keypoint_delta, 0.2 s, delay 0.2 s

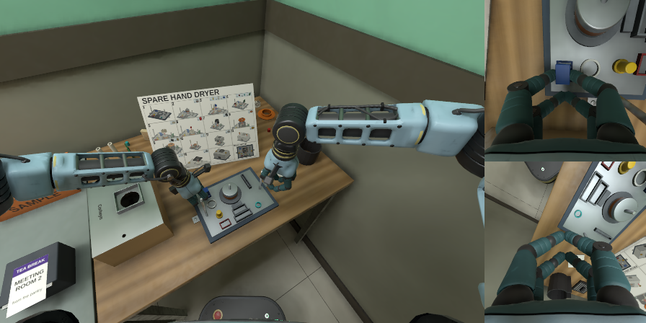R 101 480 311, 0 100 0, -86 0 50, 0, tips 19 -8 130, 19 5 130, -19 6 130, -19 -7 130. L -151 598 335, 20 97 15, 52 3 -86, 12, tips 19 11 129, 19 -18 130, -19 -5 127, -19 4 128. Base. Camera 1462, 0 78 63, 100 0 0

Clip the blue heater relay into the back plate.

R500500500504500497496500501t500503500i500497499m500497499r500503499 L500501500493500510506501489t500465475i500552448m500541456r500459455 B500500500
